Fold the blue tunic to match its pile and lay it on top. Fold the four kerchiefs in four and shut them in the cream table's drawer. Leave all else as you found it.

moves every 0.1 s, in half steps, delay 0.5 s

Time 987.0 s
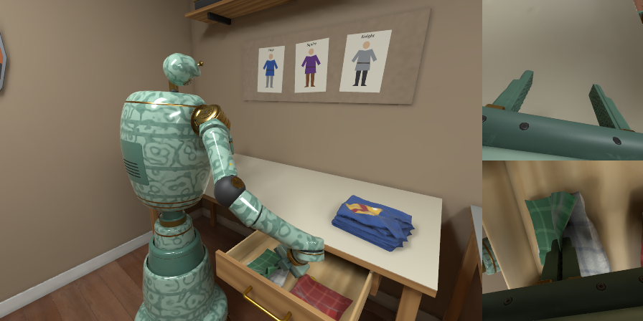C517 R529656423468576556561562450003e489572401 L473602609520582446406500466080e395564613

R500498500500500500506
hold
hold
hold
R507500493
R514498486
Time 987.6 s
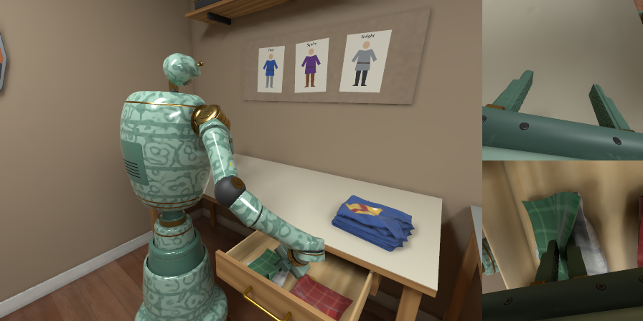C517 R529656423468577556561562450009e489572401 L473602609520582446406500466080e395564613

R517498482
R517498482
R517498482
R517498482
R517496480
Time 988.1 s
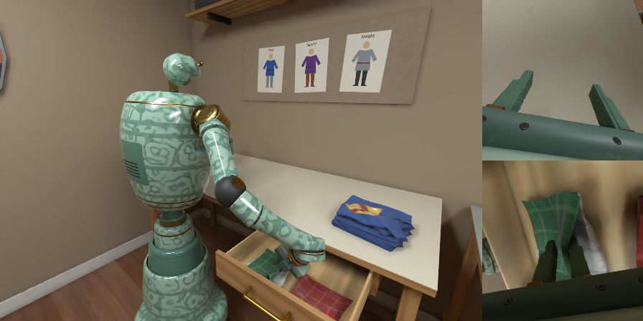C517 R531656422468577556561562450017e491572402 L473602609520582446406500466080e395564613

R517494482498498500503e516508512
R515494482e516510514
R515494482500500500500e520508515
R517494482e526506516
R515496482e526504516
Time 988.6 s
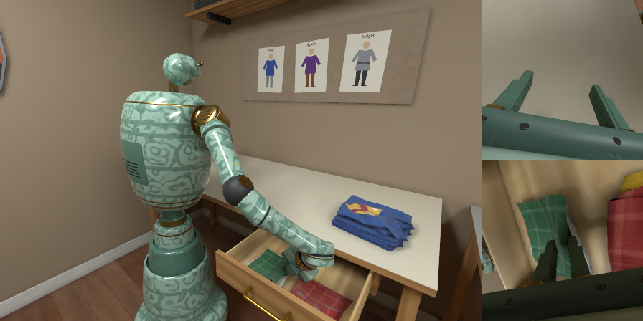C517 R535656418468577556561562450017e495573404 L473602609520582446406500466080e395564613

R508498489
R503498496
hold
hold
R496488499496498499505
